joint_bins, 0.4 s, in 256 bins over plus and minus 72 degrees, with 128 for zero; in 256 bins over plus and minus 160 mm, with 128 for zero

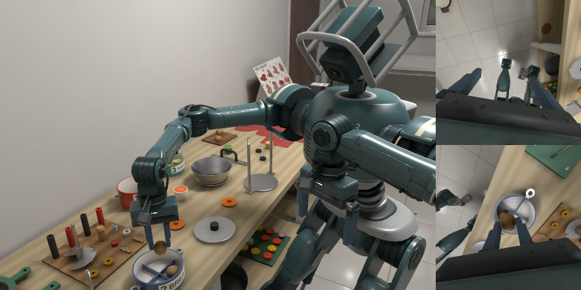R joints 92 22 -94 67 -86 88 -22, 574 -134 946, 0 0 -100, 92 -40 0, 31. L joints 103 49 -79 130 -69 100 -97, 315 162 1060, 0 0 -100, 0 -100 0, 110. Torso joints 379. Base. Camera 823 567 1526, -49 -78 -40, -83 55 -5

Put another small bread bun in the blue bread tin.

128 128 128 127 128 128 128 69 128 128 128 128 128 128 127 255 128 140 134 128
